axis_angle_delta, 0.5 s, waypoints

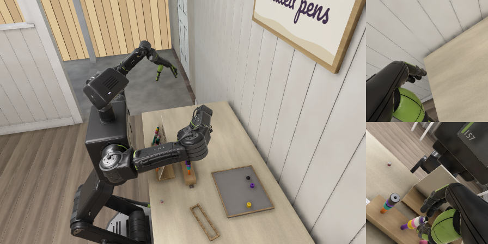R 360 -13 155, -1 1 -100, -99 -14 1, 21, tips 15 29 125, 23 65 125, 6 65 125, -10 40 66, -21 39 59. L 339 432 347, 0 0 -100, -99 -10 0, 96, tips 15 12 123, 21 -106 124, 4 -106 125, -13 -107 122, -28 -104 102. Base. Camera 205 -893 1035, 13 78 -62, 98 -20 -5

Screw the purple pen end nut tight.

right position: -0.2 0.2 0.0; rotation: 0.00 0.00 1.00 62.4; gripper: 2.1; thumb: 0.0 0.0 0.0; index: 0.0 0.0 0.0; middle: 0.0 0.1 0.0; ring: 0.0 0.0 0.0; little: 0.0 0.0 -0.1
left position: 0.0 0.0 0.0; rotation: 0.00 -0.98 0.18 0.1; thumb: 0.0 0.0 0.0
base: 0.0 0.0 0.0
